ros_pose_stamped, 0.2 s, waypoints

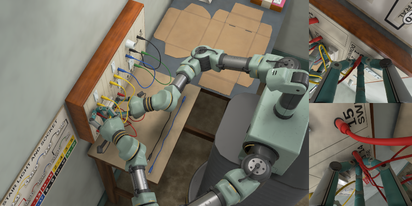R 640 128 203, 84 42 -34, -54 65 -54, 11, tips 0 -12 145, 13 7 147, -13 3 147. L 639 217 354, 85 -46 -25, 52 74 43, 4, tips 0 10 143, 3 -13 143, -6 -3 144. Base. Camera 155 766 1660, 20 -45 -87, -91 -41 0
right_pose: {position: {x: 0.6397, y: 0.1283, z: 0.2032}, orientation: {x: -0.416, y: 0.704, z: -0.043, w: 0.574}}
right_gripper: {position: 0.0108}
right_thumb: {thumb_x: 0.0000, thumb_y: -0.0124, thumb_z: 0.1452}
right_index: {index_x: 0.0130, index_y: 0.0065, index_z: 0.1469}
right_middle: {middle_x: -0.0130, middle_y: 0.0025, middle_z: 0.1471}
left_pose: {position: {x: 0.6388, y: 0.2172, z: 0.3536}, orientation: {x: 0.363, y: 0.704, z: -0.011, w: 0.611}}
left_gripper: {position: 0.0043}
left_thumb: {thumb_x: 0.0000, thumb_y: 0.0103, thumb_z: 0.1432}
left_index: {index_x: 0.0033, index_y: -0.0132, index_z: 0.1428}
left_middle: {middle_x: -0.0058, middle_y: -0.0031, middle_z: 0.1441}
base: {forward: 0.0000, left: 0.0000, turn_left: 0.000}

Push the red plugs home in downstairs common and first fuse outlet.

right_pose: {position: {x: 0.6411, y: 0.1301, z: 0.2017}, orientation: {x: -0.416, y: 0.704, z: -0.045, w: 0.574}}
right_gripper: {position: 0.0222}
right_thumb: {thumb_x: 0.0000, thumb_y: -0.0189, thumb_z: 0.1469}
right_index: {index_x: 0.0163, index_y: 0.0097, index_z: 0.1469}
right_middle: {middle_x: -0.0163, middle_y: 0.0088, middle_z: 0.1470}
left_pose: {position: {x: 0.6386, y: 0.2206, z: 0.3494}, orientation: {x: 0.363, y: 0.706, z: -0.011, w: 0.608}}
left_gripper: {position: 0.0203}
left_thumb: {thumb_x: 0.0000, thumb_y: 0.0187, thumb_z: 0.1473}
left_index: {index_x: 0.0155, index_y: -0.0114, index_z: 0.1471}
left_middle: {middle_x: -0.0155, middle_y: -0.0086, middle_z: 0.1465}
base: {forward: -0.0001, left: 0.0001, turn_left: 0.000}
